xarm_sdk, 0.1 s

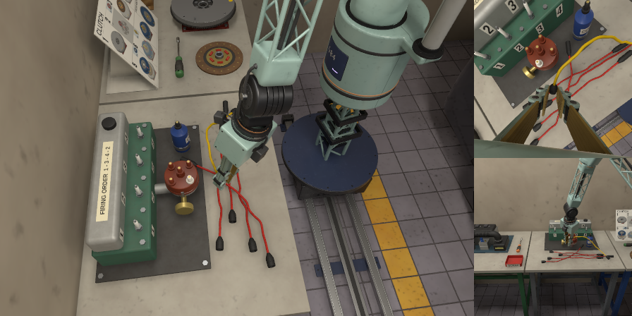R 675 352 130, 26 -7 -96, -85 -50 -19, 20. Base. Camera 809 826 991, -19 -51 -84, -94 34 0
arm.set_servo_cartesian([675.3, 351.9, 130.5, -168.6, -11.2, -61.9])
arm.set_gripper_position(99)
base.move(0.0, 0.0, 0.0)

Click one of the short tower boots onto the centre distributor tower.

arm.set_servo_cartesian([705.7, 335.7, 152.5, -172.9, -30.0, -56.3])
arm.set_gripper_position(0)
base.move(0.0, 0.2, 0.0)
